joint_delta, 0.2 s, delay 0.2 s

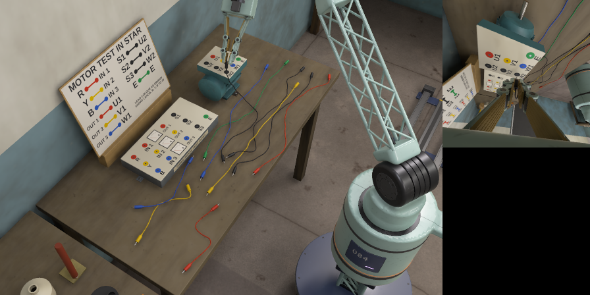R joints 118 49 74 30 91 -143, -189 -765 1002, 67 19 -72, -27 96 0, 10. Torso joints 41. Base. Camera 1029 17 2281, -51 -35 -78, -55 83 -1

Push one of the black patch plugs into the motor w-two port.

R499513490496509511490
